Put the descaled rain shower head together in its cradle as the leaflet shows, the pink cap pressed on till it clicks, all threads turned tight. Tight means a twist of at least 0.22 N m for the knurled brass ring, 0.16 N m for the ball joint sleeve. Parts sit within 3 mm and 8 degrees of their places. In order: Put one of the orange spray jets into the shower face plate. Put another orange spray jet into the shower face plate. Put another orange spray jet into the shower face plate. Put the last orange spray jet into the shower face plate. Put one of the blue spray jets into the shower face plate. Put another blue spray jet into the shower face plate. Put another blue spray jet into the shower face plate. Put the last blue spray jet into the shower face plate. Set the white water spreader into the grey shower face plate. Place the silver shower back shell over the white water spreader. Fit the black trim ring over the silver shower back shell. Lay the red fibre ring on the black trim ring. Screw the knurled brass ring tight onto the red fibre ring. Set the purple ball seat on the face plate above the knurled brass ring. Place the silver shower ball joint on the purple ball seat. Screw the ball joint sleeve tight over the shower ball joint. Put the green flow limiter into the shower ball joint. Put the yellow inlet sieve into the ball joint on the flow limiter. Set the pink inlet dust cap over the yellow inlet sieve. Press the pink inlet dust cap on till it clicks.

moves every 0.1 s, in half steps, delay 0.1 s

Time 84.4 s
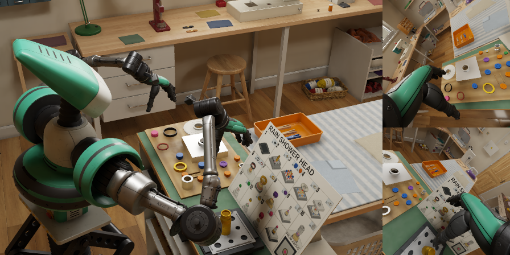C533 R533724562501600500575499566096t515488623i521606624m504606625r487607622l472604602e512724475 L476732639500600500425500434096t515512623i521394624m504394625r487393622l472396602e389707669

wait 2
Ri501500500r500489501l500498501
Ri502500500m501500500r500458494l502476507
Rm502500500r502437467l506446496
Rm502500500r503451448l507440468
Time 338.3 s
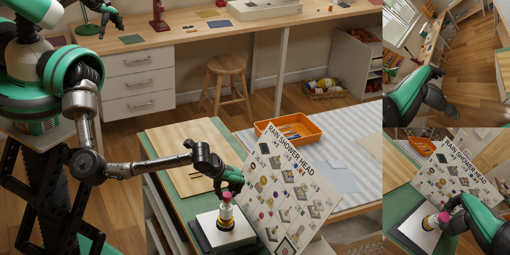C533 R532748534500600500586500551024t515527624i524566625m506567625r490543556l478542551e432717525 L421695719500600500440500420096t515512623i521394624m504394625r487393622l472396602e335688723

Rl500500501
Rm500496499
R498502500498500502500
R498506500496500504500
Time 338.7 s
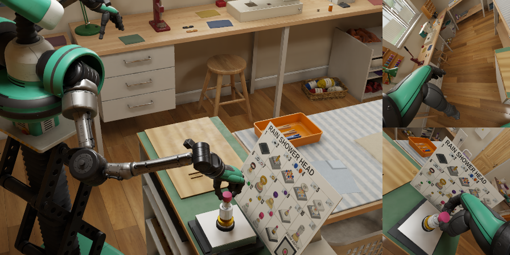C533 R532748534500600500586500551025t515527624i523566625m506567625r490543556l478542551e432717525 L421694719500600500440500420096t515512623i521394624m504394625r487393622l472396602e335688723

R500512500496500504500
R500514500
R500516500
R500516500
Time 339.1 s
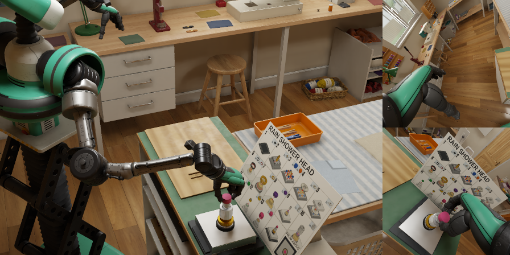C533 R532751534498600498586503551025t515527624i523566625m506567625r490543556l478542551e432717525 L421695719500600500440500420096t515512623i521394624m504394625r487393622l472396602e335688723

R500512500
hold
hold
hold
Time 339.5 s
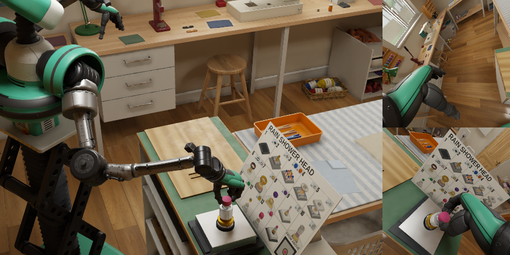C533 R532753534498600498586503551025t515527624i523566625m506567625r490543556l478542551e432717526 L421694719500600500440500420096t515512623i521394624m504394625r487393622l472396602e335688723

Rt499504500i500499500m500498500
R500500500t499500500i500499500m500499500
Rt500499500i500501500m500501500
Rt501499500i500502500m500502500
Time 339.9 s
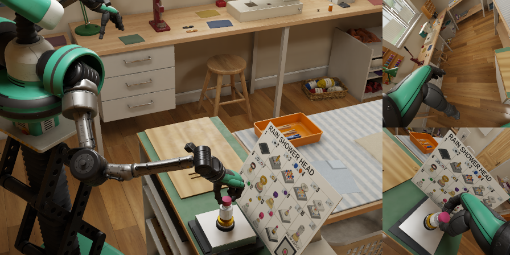C533 R532753534498600498586503551027t514525624i523566625m506568625r490543556l478542551e432717526 L421695719500600500440500420096t515512623i521394624m504394625r487393622l472396602e335688723

Rt501498500i500503500m500503500
R500498500t500497500i500503500m500503500
R500488500502500498500t500495500i500505500m500505500r500499502l501498502
R500476500i500505500r500498506l500499503
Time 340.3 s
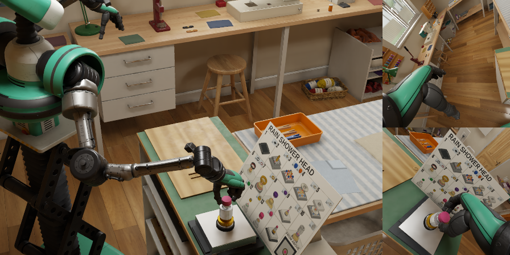C533 R532752534498600499586502551034t515522624i523570625m506572625r490542557l478541552e432717526 L421695719500600500440500420096t515512623i521394624m504394625r487393622l472396602e335688723

R508476506502500496500r500500505l501498505
R518482512502500498500r500499503
R528492517r500500502l500500502
R530500519r500500502l500500502
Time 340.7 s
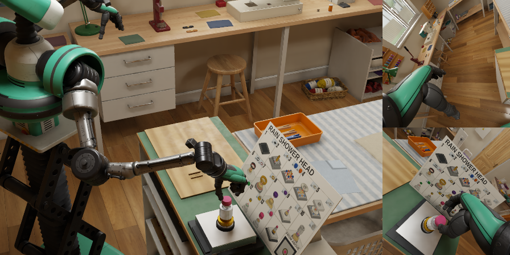C533 R535748536500600500586500551039t515520624i523574625m506574625r490541562l478540557e435716526 L421694719500600500440500420096t515512623i521394624m504394625r487393622l472396602e335688723

R520510514r500500502l501499502
R508516506r500500502l501499503
R500520500r500500502
R498524498r500499501
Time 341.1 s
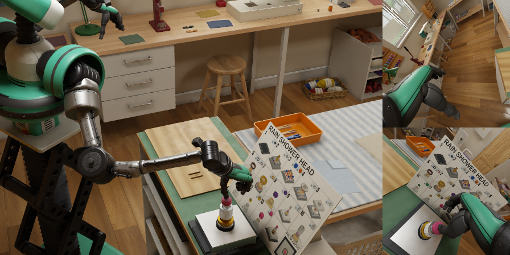C533 R538750538500600500586500552041t515519624i523574625m506574625r490541565l479539560e437716526 L421694719500600500440500420096t515512623i521394624m504394625r487393622l472396602e335688723

R500530498r500499501
R502536496
R502536496
hold
